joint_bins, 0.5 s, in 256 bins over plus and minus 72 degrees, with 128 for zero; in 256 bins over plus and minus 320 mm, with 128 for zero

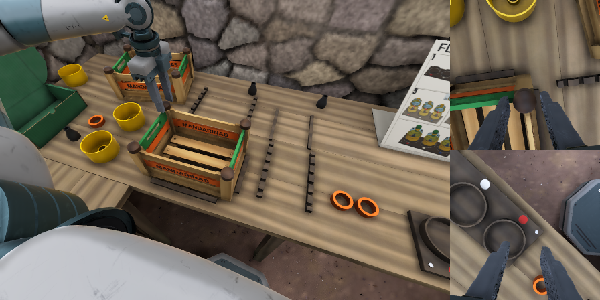R joints 97 84 -75 131 -75 106 9, 384 -440 217, 0 0 -100, -65 76 0, 46. L joints 106 70 -102 118 -84 90 -36, 495 405 149, 0 0 -100, 99 10 0, 46. Torso joints 684. Base. Head 24 53. Camera 121 29 560, 54 24 -80, 40 -92 0

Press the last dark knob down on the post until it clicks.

128 128 128 128 128 128 128 91 137 131 129 130 134 135 127 91 128 128 128 128 128 128
